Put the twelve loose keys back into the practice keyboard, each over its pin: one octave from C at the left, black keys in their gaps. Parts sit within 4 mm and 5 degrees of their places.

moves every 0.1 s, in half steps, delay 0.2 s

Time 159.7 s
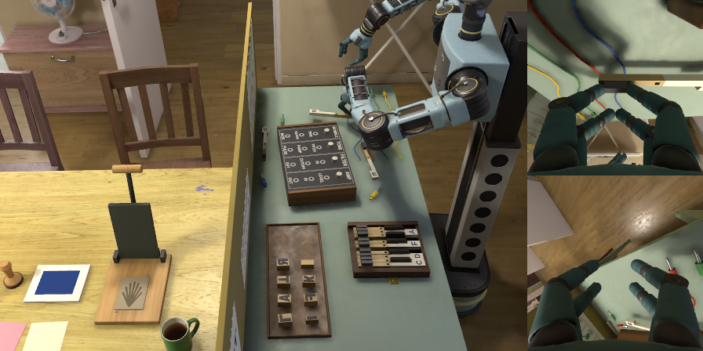C542 R574782738458589517573544447042t519471631i519529631m481529631r481471631e668717755 L572798673509590543402500520026t519522630i519479631m481493627r481508627e574750573

hold
L501490496
L500478494500496500500e493486497
L495460485500488500500
L489444472502478501500
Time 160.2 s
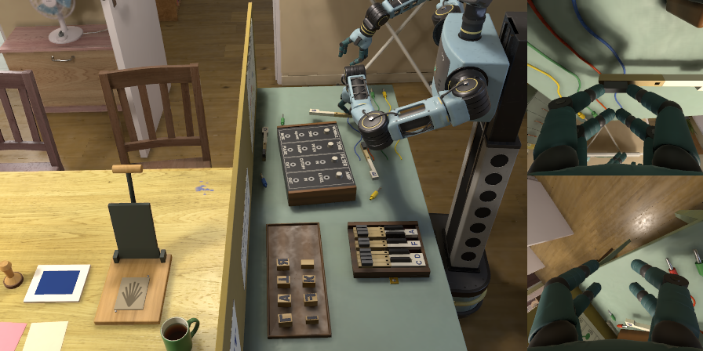C542 R574782738458589517573544447042t519471631i519529631m481529631r481471631e668717755 L572797673509590543402500520026t519522630i519479631m481493627r481508627e574749573

L478432451502460501500
L469428430500444500500
L461434412500432500500
L457442400500424500500
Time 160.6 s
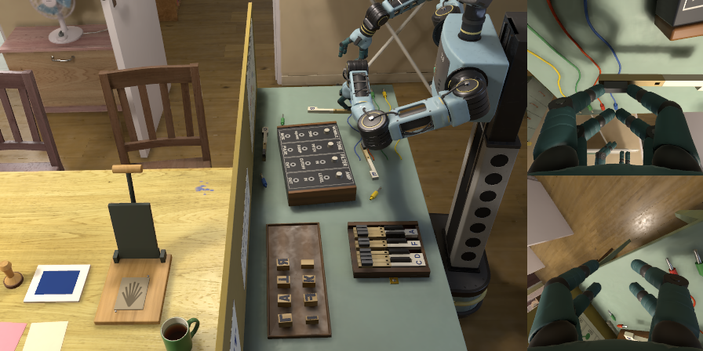C542 R574782738458589516573544447042t519471631i519529631m481529631r481471631e668717755 L570789669503590544400500506026t519522630i519479631m481493627r481508627e573746569

L456460391500420500500
L456476385500418500500
L456490380500416500500
L459496377500416500500
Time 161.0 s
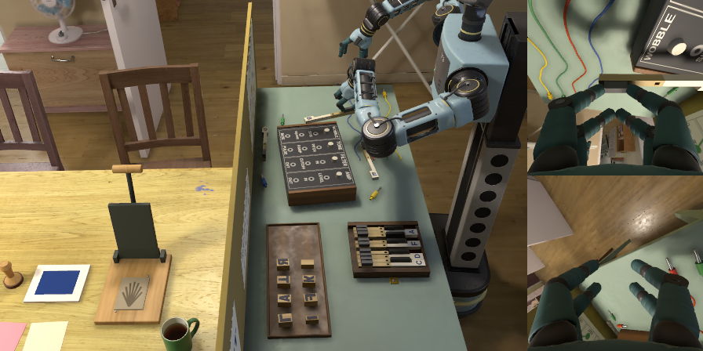C542 R574782738458589516573544447042t519471631i519529631m481529631r481471631e668717755 L562781653485590542406500467026t519522630i519479631m481493627r481508627e573743557

L461500372500416500500
L465500367498416499500
L468500364498416499500
L474500362498416499500
